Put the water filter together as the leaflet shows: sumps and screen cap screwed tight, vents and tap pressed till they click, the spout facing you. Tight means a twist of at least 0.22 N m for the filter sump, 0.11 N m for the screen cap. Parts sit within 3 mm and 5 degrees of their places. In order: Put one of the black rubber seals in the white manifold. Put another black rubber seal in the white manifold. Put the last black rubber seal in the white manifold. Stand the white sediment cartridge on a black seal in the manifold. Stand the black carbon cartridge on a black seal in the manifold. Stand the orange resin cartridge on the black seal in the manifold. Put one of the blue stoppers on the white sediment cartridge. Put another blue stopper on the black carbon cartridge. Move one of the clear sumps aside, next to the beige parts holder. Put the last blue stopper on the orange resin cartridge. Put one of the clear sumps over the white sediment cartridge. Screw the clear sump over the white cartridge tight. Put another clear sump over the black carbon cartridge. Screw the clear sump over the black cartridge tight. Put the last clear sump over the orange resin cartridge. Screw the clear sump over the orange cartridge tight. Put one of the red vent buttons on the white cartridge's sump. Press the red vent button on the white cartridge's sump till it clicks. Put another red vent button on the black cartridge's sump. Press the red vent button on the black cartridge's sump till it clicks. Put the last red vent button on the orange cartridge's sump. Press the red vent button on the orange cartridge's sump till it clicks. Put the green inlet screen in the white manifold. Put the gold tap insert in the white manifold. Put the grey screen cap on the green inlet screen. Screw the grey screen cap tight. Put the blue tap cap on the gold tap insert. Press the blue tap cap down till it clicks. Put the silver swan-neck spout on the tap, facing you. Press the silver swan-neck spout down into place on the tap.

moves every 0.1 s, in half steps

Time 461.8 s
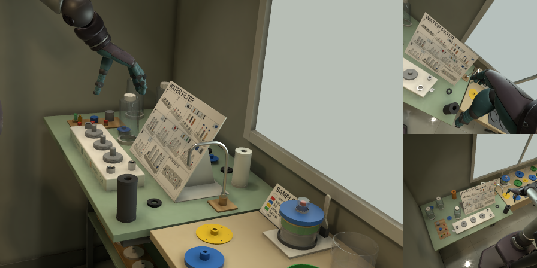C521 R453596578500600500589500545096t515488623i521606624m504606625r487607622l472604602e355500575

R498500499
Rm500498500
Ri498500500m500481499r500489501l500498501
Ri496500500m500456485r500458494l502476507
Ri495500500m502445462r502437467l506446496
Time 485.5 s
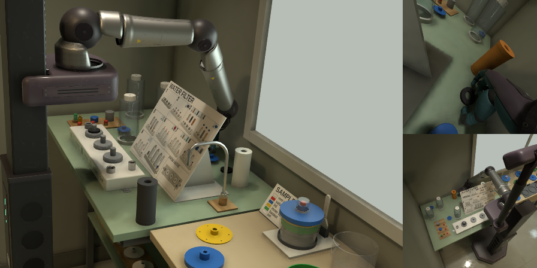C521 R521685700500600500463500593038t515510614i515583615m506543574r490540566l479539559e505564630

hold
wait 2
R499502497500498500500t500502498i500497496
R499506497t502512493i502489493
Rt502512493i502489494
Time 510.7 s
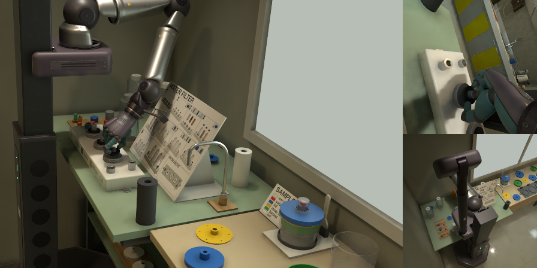C521 R441669639470594516452499412024t516520607i517573607m506545564r490542557l478541551e483554715

R500514500
hold
hold
hold
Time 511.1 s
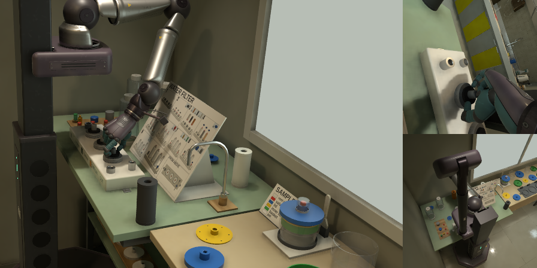C521 R441670639470594516452499412024t516520607i517573607m506545564r490542557l478541551e483556714

R500502500502498501500t501503500i500495500
R500498500t500501500i500498500
R498486499t500499500i500501500
R498474499501500498500t499497500i500503499
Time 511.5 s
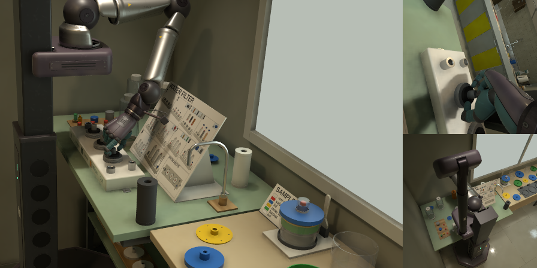C521 R441669639469594516453500412024t516520607i517573607m506545564r490542557l478541551e483555714

R498476499t499494501i499506502
Rt499494502m500499505r500499502l500499501
Rm500499507r500498506l501498505
Rm500499507r500500505l500499504
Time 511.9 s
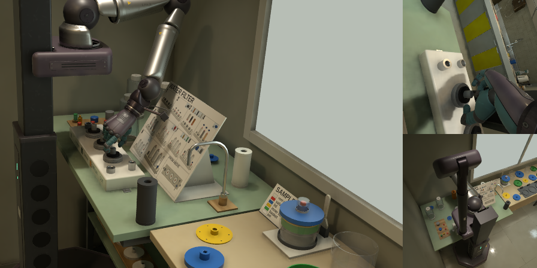C521 R441666639470594516453500412032t515514608i516579609m506543568r490541559l478540553e483552714

Rm500500505r500500503l500499503
Ri500501501m500500503r500500502l500500502
Rt501499504i500504506m500500506r500499503
Rt502492511i502512513m499503522r500500502l501500502
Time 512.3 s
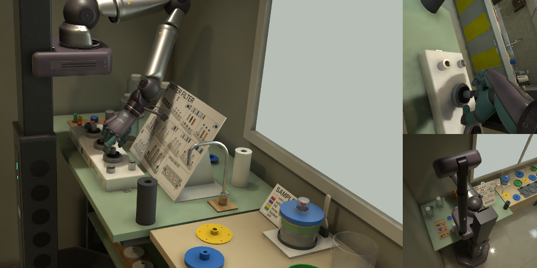C521 R441666639470594516453500412035t515513611i515582614m506543576r490540564l478539557e483552714

Rt501484514i504520514m498524543r500500502
Rt497478510i506520508m500555545r500500502l500500502
Rt499484504i506509503m501553528
R503506499t500491499i504504499m501541513
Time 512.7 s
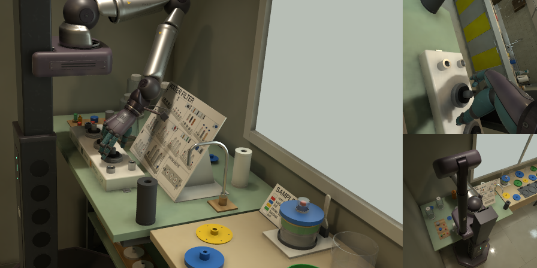C521 R441666639470594516453500412090t514491624i521604625m505588626r490540566l478539559e483552714

Rm501518499l501500501
Ri501503499m501509499
hold
Rt501499500
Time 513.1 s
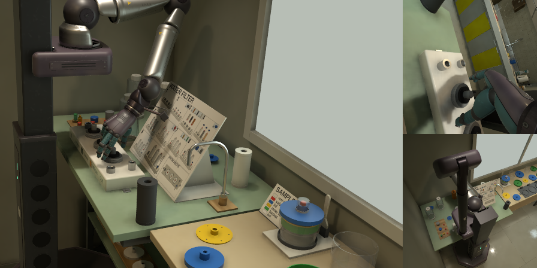C521 R441666639470594516453500412096t516489623i523604625m507606625r490540566l479539560e483552714

hold
Rt500499500
Rt499500500
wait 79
R524472487500496500500e489486513
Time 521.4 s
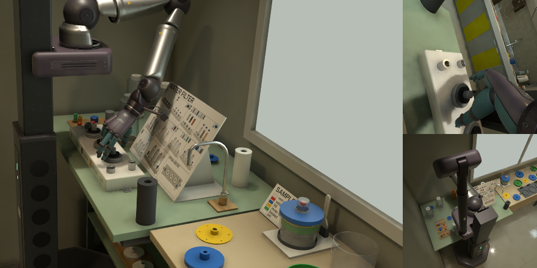C521 R441666639470594516453500412096t515488623i523605625m507606625r490540566l479539560e483552714

R551446479499490497500t500510502i500494501m500493501e481462520
R578418470501486494500t500515501i500488500m500487500e476438517
R589406464502486492500t500509501i500490500m500488500
R596400461502486492500t500505500i500494499m500496500
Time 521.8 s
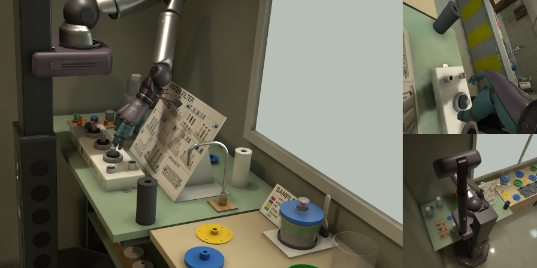C521 R455652634472595514460502408078t515500624i523592626m507594625r490540566l479539560e479543717

R599400458500486491500t500503500i500498499m500495500
R603404460501482489500t500505500i500501500m500498500l500500499
R606408461502478487500t500509501i500498501m500496500r500500497l500500497
R612412464504470488500t499500500i500499500m500499500r500499500l500499500
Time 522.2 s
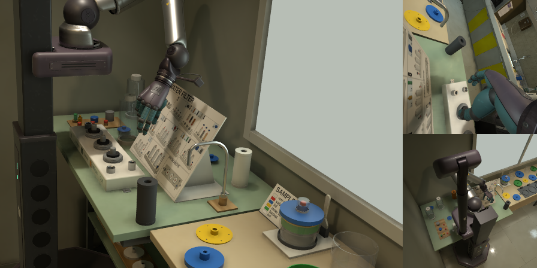C521 R473636627477596512471505405069t515507625i523591626m507591625r490540565l479539558e476531716

R615414470504464488500r500500501l500500501
R618416478504454487500
R618416487506446487500
R619414495506436487500
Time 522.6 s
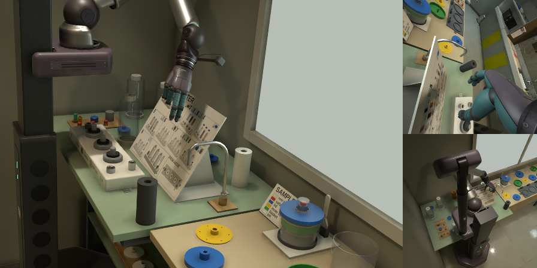C521 R494621624480598510499510400072t515503624i523590625m507591625r490540566l479539560e471518712

R619416499508430488500
R623424501510426489500
R627438501510424489500
R629466497511426492500
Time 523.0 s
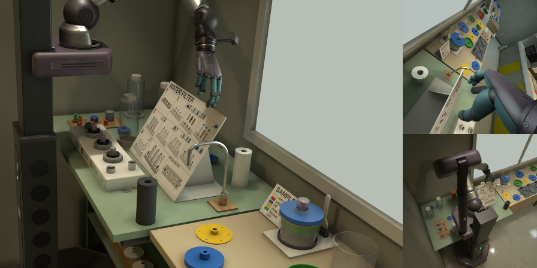C521 R513610624482598507537514408072t515503624i523590625m507591625r490540566l479539560e466504701

R625498495511428492500
R616540500512432495500
R604574507512436495500
R585604518511440496500
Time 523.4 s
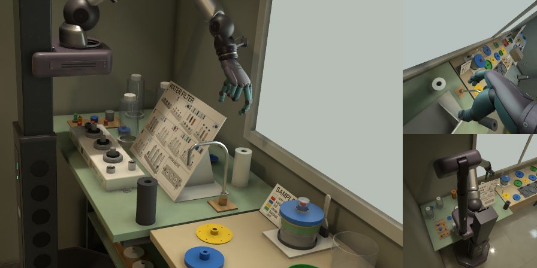C521 R536616624481598506575518436072t515503624i523590625m507591625r490540566l479539560e471501681

R569622528511444496500
R555632534513450497500
R545630536512458499500
R535614533510470498500
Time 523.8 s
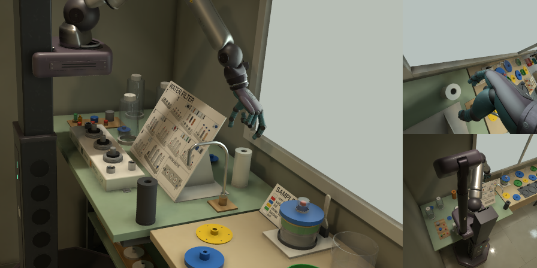C521 R547637629480598506590521462072t515503624i523590625m507591625r490540566l479539560e480512662

R526594529505478498500
R514560521
hold
hold
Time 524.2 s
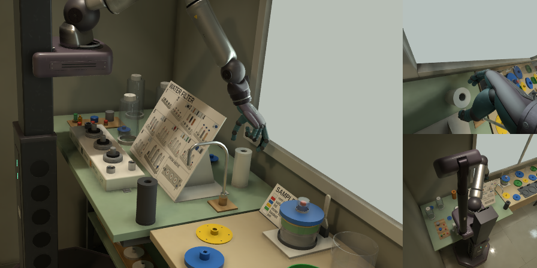C521 R550647632480598506593521469072t515503624i523590625m507591625r490540566l479539560e484520656

R495502502
hold
hold
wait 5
R496498503
